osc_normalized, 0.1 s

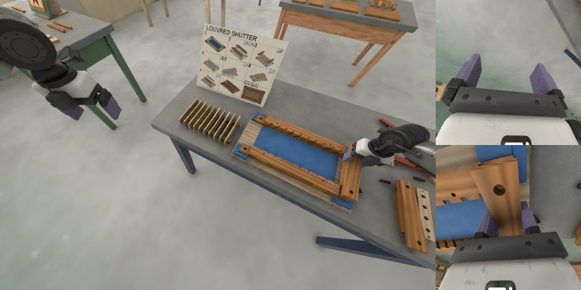R 449 -547 53, 4 -3 -100, -50 -87 0, 43. L 501 323 290, 0 0 -100, 0 -100 0, 94. Base. Head -1 61. Camera 226 -1 587, 49 -1 -87, -2 -100 0

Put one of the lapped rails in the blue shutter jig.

[0.000, 0.001, -0.017, 0.000, 0.000, 0.000, 0.32, 0.000, 0.000, 0.000, 0.000, 0.000, 0.000, -1.00, 0.000, 0.000, 0.000, 0.000, 0.000]
